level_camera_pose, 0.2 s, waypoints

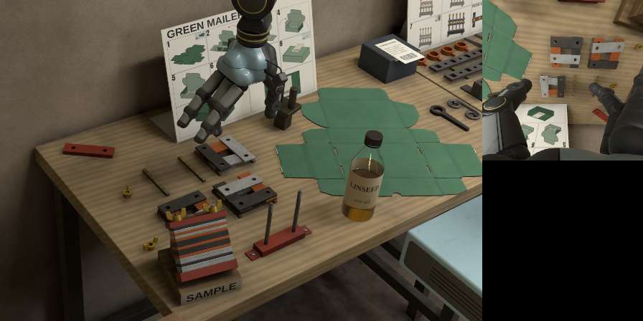R 75 855 1288, -1 100 -1, -81 -1 -59, 111, tips 0 -71 176, 30 125 157, 0 63 178, -30 125 157. Base. Camera 1030, 5 60 80, 100 -8 0
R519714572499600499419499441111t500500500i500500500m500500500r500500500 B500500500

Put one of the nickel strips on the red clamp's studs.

R519719582500600500419500442082t500513500m500482500
